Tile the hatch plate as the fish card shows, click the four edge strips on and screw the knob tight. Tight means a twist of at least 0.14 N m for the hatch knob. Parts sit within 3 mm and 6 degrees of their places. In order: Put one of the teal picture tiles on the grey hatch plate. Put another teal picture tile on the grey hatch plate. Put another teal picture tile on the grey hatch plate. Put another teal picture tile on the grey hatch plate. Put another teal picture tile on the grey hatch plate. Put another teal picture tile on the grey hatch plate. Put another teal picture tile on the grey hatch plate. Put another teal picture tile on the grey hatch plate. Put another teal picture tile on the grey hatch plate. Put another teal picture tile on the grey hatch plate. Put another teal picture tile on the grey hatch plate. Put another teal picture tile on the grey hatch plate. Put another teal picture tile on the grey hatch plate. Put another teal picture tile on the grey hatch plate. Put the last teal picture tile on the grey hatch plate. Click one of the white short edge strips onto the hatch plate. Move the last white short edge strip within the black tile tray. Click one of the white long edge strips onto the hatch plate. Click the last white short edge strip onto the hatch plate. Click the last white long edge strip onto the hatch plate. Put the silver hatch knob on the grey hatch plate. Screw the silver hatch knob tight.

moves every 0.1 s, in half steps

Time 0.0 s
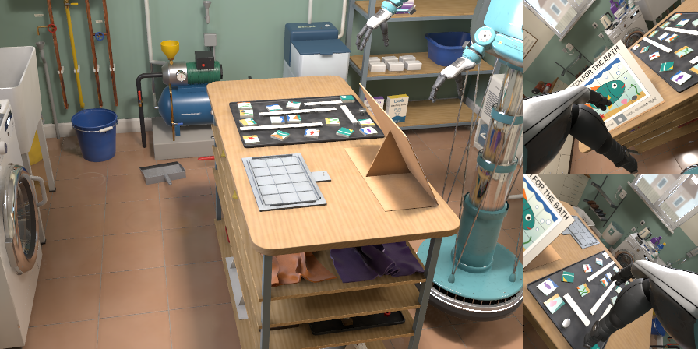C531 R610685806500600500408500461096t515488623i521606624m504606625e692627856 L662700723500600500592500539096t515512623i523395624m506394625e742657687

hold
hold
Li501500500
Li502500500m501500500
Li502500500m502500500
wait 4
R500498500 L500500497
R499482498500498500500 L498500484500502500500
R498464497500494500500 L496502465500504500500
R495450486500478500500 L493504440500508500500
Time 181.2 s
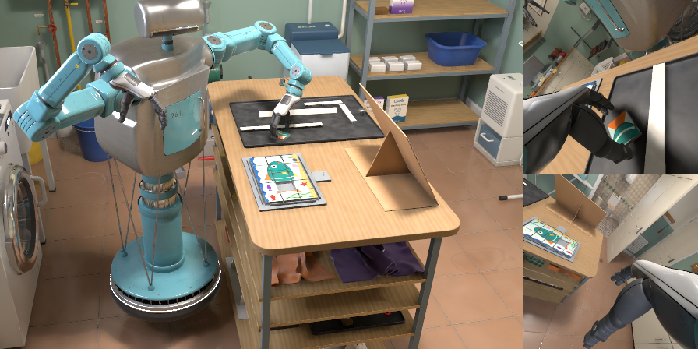C531 R422672603500600500598500480096t515488623i521606624m504606625e349675609 L521753756500600499557501582074t515498624i524409626m506409626e502685833

L498512501t500495500i500504500m500505500
L498524501501502502500t500489500i500509500m500511500
L500528503t500488500i500510500m500512500
L501522502t500489500i500510500m500507500
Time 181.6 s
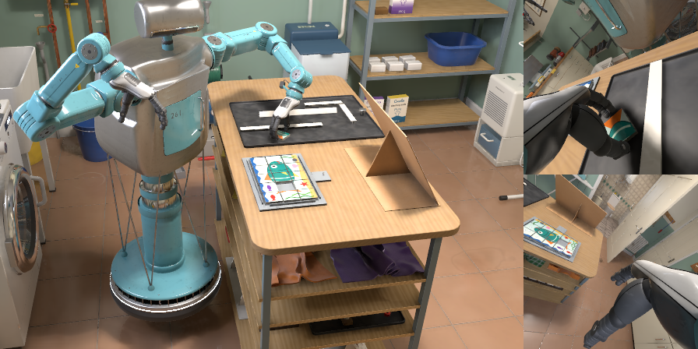C531 R422672603500600500598500480096t515488623i521606624m504606625e349675609 L520757757499600500558501582056t515489625i524417626m506419626e503686832

L500512500t500497500i500504500m500505500
Lt500502500i500505500m500501500
Lt500497499i500501499m500502499
L501504502t500492499i499502499m500503499
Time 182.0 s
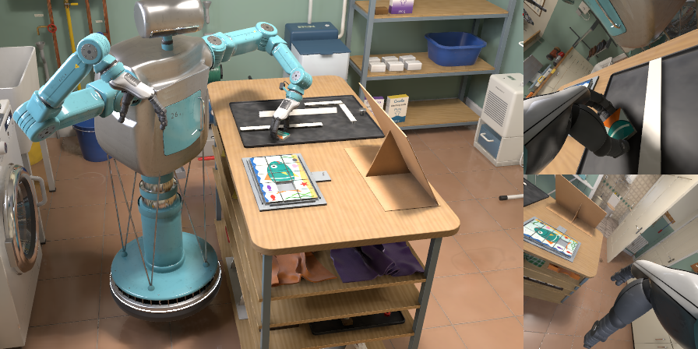C531 R421672603500600500598500480096t515488623i521606624m504606625e349675609 L520758756499600500558501582052t516488624i524421625m506421625e503687832

L501500502t500489499i499503499m500505499
L500494500
L500484500t500489499i500505500m500506499
L500474497i500506500
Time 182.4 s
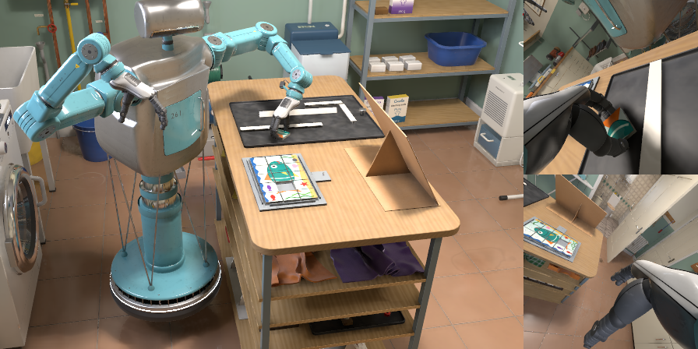C531 R422672603500600500598500480096t515488623i521606624m504606625e349675609 L520756757499600500558500582050t515486624i524421625m506421625e503686832

L499470476499494498500
L499470448500488500500
L500474417500482500500
L501478394500476500500
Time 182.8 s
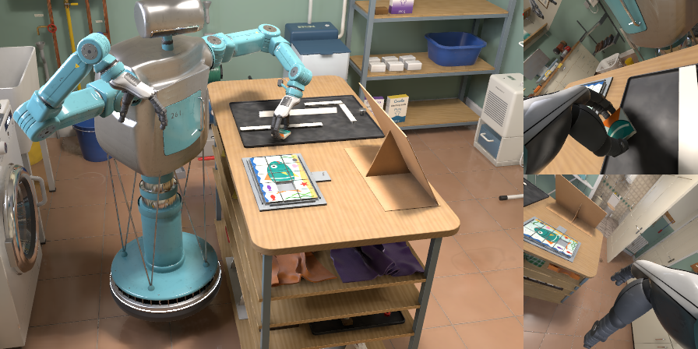C531 R422672603500600500598500480096t515488623i521606624m504606625e349675609 L520750744500600500549500587050t515487624i524421625m506421625e507687829

L498484381500472500500e558510434
L500488377500470500500
L502490376499470498500
L502494373499470498500
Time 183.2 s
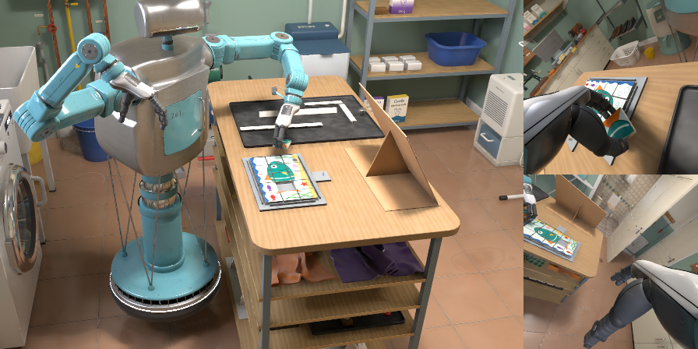C531 R422672603500600500598500480096t515488623i521606624m504606625e349675609 L520748718500600501530500595050t515487624i524421626m506421625e519690813

L502498373499470498500
L503500375497468500500
L503500375497468500500
L505502374499468498500e523504385
